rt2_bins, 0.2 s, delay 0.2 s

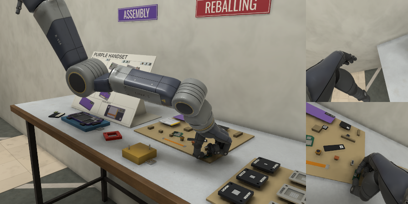R 231 -672 4, 10 14 -99, 81 -58 0, 7, tips 17 30 107, 18 59 109, 6 44 73, -10 40 66, -21 39 59. L 493 278 446, 0 0 -100, -100 0 0, 96, tips 15 12 123, 21 -106 124, 4 -106 125, -13 -107 122, -28 -104 102. Base. Camera -424 -785 335, 89 38 -25, 40 -92 1

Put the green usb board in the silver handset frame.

0 128 128 132 128 128 128 255 128 128 128 128 128 128 128 128 126 128 128 127 128 128 128 128 128 128 128 128 128 0 128 128 128 128 128 128 128 128 128 128 128 128 128 128 128 128 128 128
